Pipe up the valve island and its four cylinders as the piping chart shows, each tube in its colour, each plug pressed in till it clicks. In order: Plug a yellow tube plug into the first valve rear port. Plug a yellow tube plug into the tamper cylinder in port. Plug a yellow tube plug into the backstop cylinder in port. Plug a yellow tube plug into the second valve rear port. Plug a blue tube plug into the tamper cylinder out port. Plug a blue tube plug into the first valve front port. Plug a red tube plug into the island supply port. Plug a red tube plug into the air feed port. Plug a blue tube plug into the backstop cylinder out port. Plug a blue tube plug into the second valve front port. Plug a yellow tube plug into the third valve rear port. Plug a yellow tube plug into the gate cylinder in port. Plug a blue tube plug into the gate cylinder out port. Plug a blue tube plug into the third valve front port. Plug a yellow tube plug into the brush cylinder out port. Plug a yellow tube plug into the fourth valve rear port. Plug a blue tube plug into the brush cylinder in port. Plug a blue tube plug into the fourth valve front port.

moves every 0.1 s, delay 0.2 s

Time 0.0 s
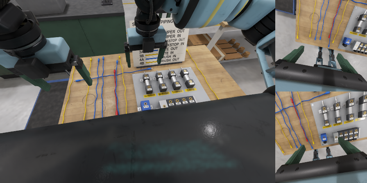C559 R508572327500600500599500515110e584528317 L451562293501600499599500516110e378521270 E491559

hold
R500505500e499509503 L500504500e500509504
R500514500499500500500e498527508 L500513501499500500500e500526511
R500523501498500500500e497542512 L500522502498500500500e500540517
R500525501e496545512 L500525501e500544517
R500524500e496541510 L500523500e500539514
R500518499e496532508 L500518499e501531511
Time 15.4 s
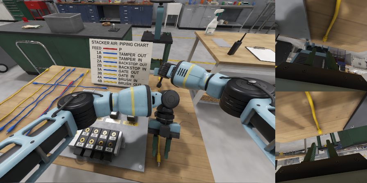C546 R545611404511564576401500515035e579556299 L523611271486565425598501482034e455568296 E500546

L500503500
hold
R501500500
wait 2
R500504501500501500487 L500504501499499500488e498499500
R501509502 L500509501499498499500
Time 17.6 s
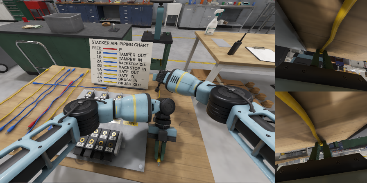C546 R545622405513564576401500517012e571563298 L524622272489564424599499485012e456573293 E500546

R500488498 L500488502
R500477496498500500500 L500476503501501500500
R503478493494503501500 L495476501506505499500
R506487488489506502500 L489482499510509498500
R507493487487507503500e500486502 L487486499512511497500
R507496487487508503500 L486488498512512497500
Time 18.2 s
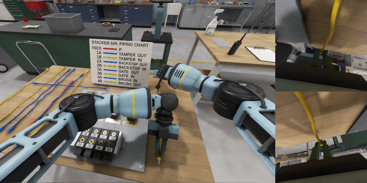C546 R545615403514567573402500519012e575559299 L523615272487567427598499482012e455569295 E500546

R507497487487508503500 L485490498512512496500e490481507
R505498485486508504500 L484492499511512496500e488481506
R502497485487509504500 L484492501511512495500
R500495484488509505500 L483491503511512495500
R498497482488509505500 L481491505511512494500
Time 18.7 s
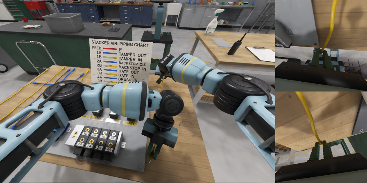C546 R549613395518585549406500535012e574554300 L514608271478584451591499458012e449559299 E500546

R496495482489510505500 L480492507510512494500
R493495481489510505500 L479492508510513494500
R493495481489510506500 L478492509509513493500
R493495482490510506500 L480493509508511493500
R493496483492509505500 L482494509507510494500
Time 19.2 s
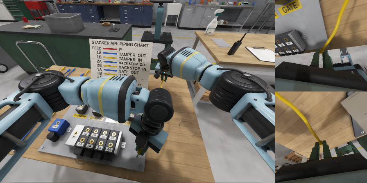C546 R547610385516595526414500551012e570551300 L503604275480595474578500437012e439551301 E500546

R493496486494508504500 L485495508506509495500
R495497489495506503500 L488497507504507496500
R496498494497503502500 L493498504
hold
R500500500
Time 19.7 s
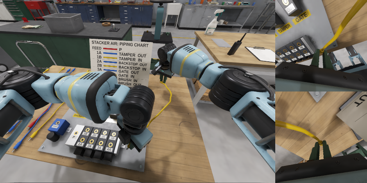C546 R544608378511599513422500563012e570550301 L495601279487598487567500426012e426548300 E500546

L500500500
hold
hold
B500498501
B501494505
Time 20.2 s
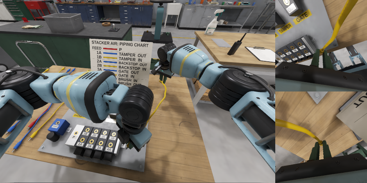C546 R543608377510599512423500563012e570550301 L494601279487598487567500425012e425548300 E500546

B501490508
B501491507
hold
hold
hold
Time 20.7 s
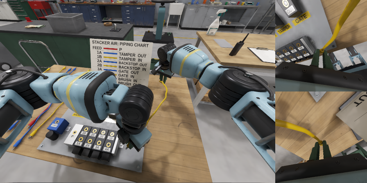C546 R543608377510599512423500563012e569550300 L494601279486598487567500425012e424548300 E500546

hold
hold
hold
hold
R492498495498503502500 L494499506502503498500
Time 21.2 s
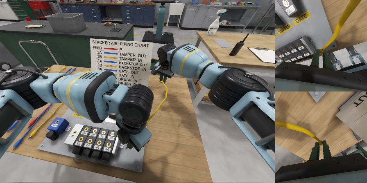C546 R543608377510599512423500563012e570550301 L494601279487598487567500425012e425548300 E500546

R484497489495506504500 L488498513504507496500
R476495484493508506500 L482497518505510494500
R472494482492510508500 L478497520505513492500
R470494481492511508500 L477496522506514491500
R468494481491511509500 L476497522506513491500
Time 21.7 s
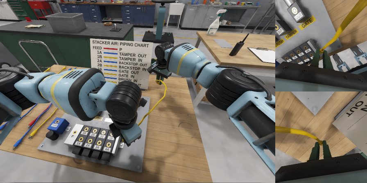C546 R536607372504600504429500571012e568550301 L488600285493600494557500418012e417547299 E500546

R467493481492511510500 L475497520505513490500
R466493482493511510500 L474497519505513489500
R465493484493511510500 L474498517505513489500
R464493486493510511500 L474498515504513489500
R464493488494510511500e495502500 L474498512503513488500
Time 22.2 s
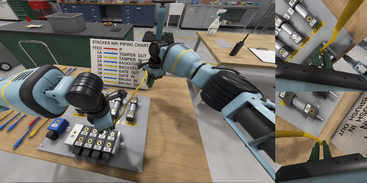C546 R517603362485598490446500584012e565552301 L474598297513599504534500406012e393548288 E500546

R464493488494511511500e497502500 L474497509503513488500
R464492489495511511500 L474497505502512488500
R464492489496511511500 L473496502502512487500
R464492489496511512500 L473496499501512486500
R466492490496511512500 L474496497500512487500
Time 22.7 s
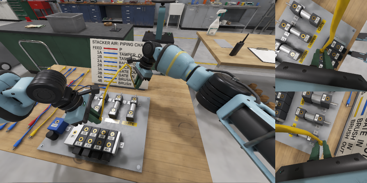C546 R497599355463592486464500593012e562554300 L460597302537593504511500401012e372551268 E500546

R467494490497511512500 L475498495499512487500
R468497490498511511500 L477500494499511487500
R472503492499510510500 L480505494499509489500
R477509494499508508500 L483511495499508491500
R486515496499505505500 L489515497499506494500
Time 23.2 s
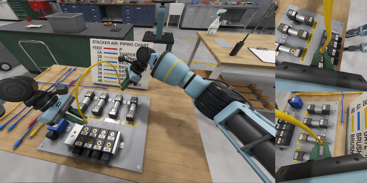C546 R478596350441581491485500599012e563561299 L446596300559581494490500401012e361551248 E500546

R493516498500502503500e501509497 L495516499
R498510499 L499510500
L500503499
hold
hold
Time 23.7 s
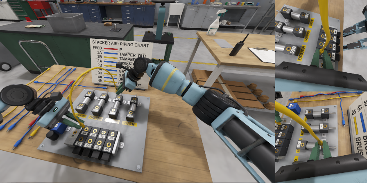C546 R473602348435576495491500600012e563567297 L442602299564576489483500401012e359553244 E500546

hold
hold
R501503501 L501503501
R502505502 L501506502501501500500
R502507503 L501507502
R501506503 L501506501
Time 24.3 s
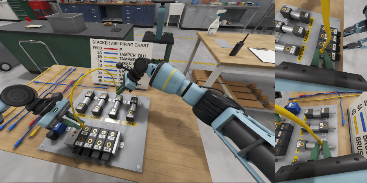C546 R473603349436576495491500600012e563568298 L442603299564576489483500401012e360553244 E500546

R501506501 L501506501
R500505500 L500506500
R500506500 L500506500
R500506500 L500505500
L500503500
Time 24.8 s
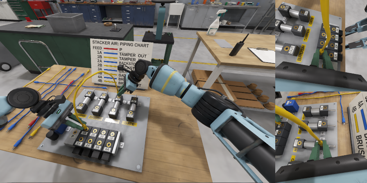C546 R474607350435576495491500600012e563569297 L442607299564576489482500402012e360554245 E500546

hold
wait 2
R500503501 L500503500500500500500
R500505501 L500506500e500498501
R500507501 L500507500
R500508501 L500506501
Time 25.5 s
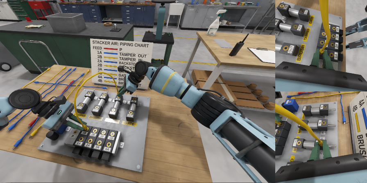C546 R474608350435576494491500600012e562570297 L442608299564576489482501402012e360555245 E500546

R500508501 L500508500
R500509501 L500509500
R500511501 L500511501
R500512501 L500512501
R500512501
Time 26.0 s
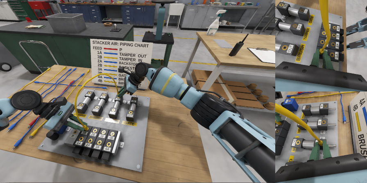C546 R474609350435575495491499600012e562571297 L442609300565576489482501402012e360555246 E500546

hold
hold
R500504501499500499500 L500504500500500501500
R500500500500500500500 L500501500500500500500
R500499500 L500500500
hold
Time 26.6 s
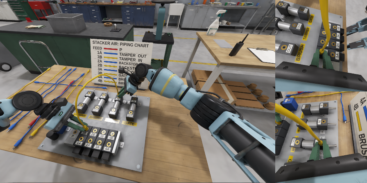C546 R474610350434575494491500600012e562571297 L442610300565575489482501402012e360555246 E500546

hold
hold
R500499500500500500510 L500500500501500500510
hold
hold
hold
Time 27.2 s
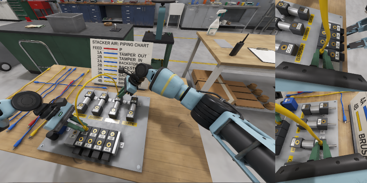C546 R474610349435575495491499600017e563571296 L442610299565575489482501402019e360555245 E500546

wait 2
R509492501 L492492502
R518484500 L484484505500501500500
R523479493500503497500 L481482511500503503500
R522478483500506493500e534488501 L483485518501504507500
R519481474500508490500e532485501 L490491525502506510500
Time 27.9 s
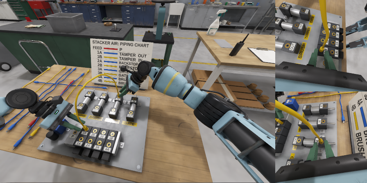C546 R478606350435575495491499600022e567570296 L439606300565575489482502402022e359553244 E500546

R515486466500510488500e526485500 L496498528503508512500
R511488464499511487500 L499502529504508513500
R510488464498512487500 L500502529504508513500
R509489463498511487500 L501502529504508513500e520497534
R509489462497511487500 L502502530505508512500e520495531
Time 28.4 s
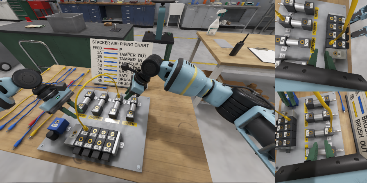C546 R487596335450586505508499600022e582563297 L434603314548586486470502405022e365553256 E500546

R509488461497511487500 L502502530506509512500
R509486462496511487500 L502502529506509512500
R508487462495511487500 L503501529506508512500
R508488461495511487500e485480505 L503501530507508512500
R507489461495511487500 L502501531507508512500
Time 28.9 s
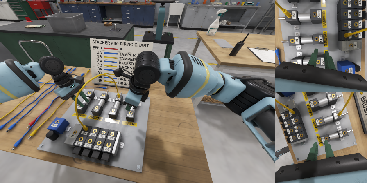C546 R492589314473596509529499596022e581554299 L434603330525596488454501411022e376552273 E500546

R507490462494511488500 L503501532507509512500
R506491463493511488500e483477502 L503501532508509511500
R507492464493511489500e487467501 L503501532508508510500
R506493467493510490500e489469500 L503500530508508509500
R505496471493509491500e488483500 L502502526507507509500
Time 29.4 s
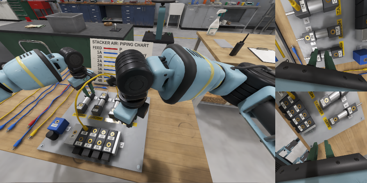C546 R496584293497600502549499587022e573544301 L436604347502600499440500420022e389550285 E500546

R504496476495508493500e490492500 L501499523507506507500
R503497481496506494500e491496500 L502500517506505505500
R501498490497503497500 L501500509
R500500497 L500501503501501501500
hold
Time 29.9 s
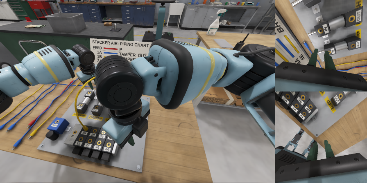C546 R499581278512599492563499578022e567534300 L437604361488599513430501429022e399548291 E500546

hold
hold
B500501499
B500503499
L500500500 B499505498
B499508497
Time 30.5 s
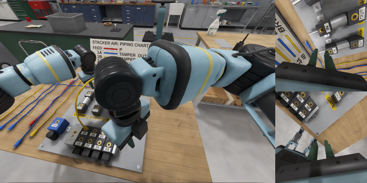C546 R499581277512599490563500577022e567534301 L437604362487598514429501429022e399548292 E500546

B499510495
B499512494
B499513494
B499515493
B499518492
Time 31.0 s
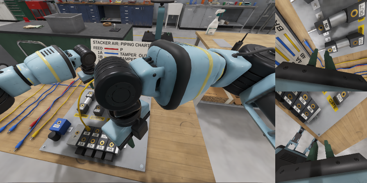C546 R499581277512599490563500577022e567534301 L437604362487598513429501429022e399548292 E500546

B499520491
B498521490
B498523490
B498525489
B498527488
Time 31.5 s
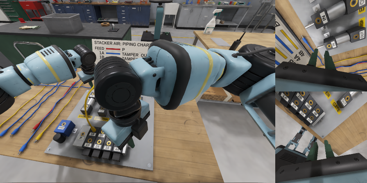C546 R499581277512599490563500577022e567534300 L437605362487598513429501429022e399548291 E500546

B498528487
B498530486
B498531486
B498532485
B497533485
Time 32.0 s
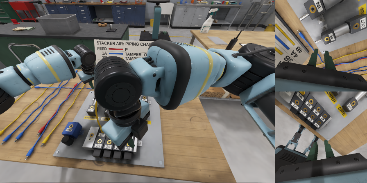C546 R499581277512599490563500577022e567534301 L437604362487598513429501429022e399548292 E500546

B497535484
B497536484
B498537483
B498537483
B497538483
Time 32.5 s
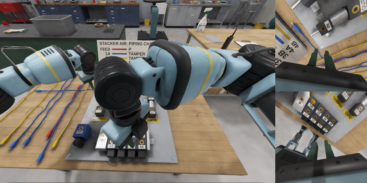C546 R499581277512599490563500577022e567534301 L437604362487598513429501429022e399548292 E500546

B497538483
B497539482
B497540482
B497540482
B498540482
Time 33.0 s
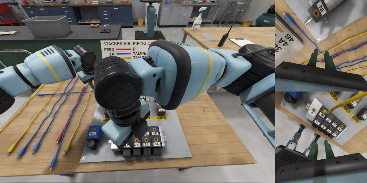C546 R499581277512599490563500577022e567534301 L437604362487598514429501429022e399548292 E500546

B498539482
B497539482
B497539482
B497539482
B497539482
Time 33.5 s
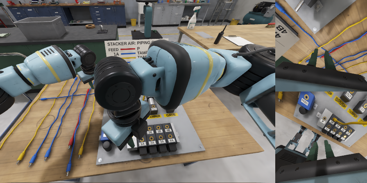C546 R499581277512599490563500577022e567534300 L437605362487598513429501429022e399548291 E500546

B497538483
B498537483
B498536483
B497535484
B497534485
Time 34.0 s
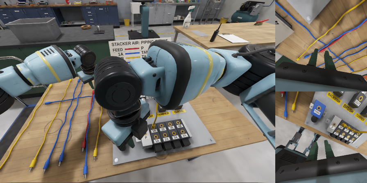C546 R499581277512599490563500577022e567534301 L437604362487598514429501429022e399548292 E500546

B498533485
B498532485
B498531486
B498530487
B498528487
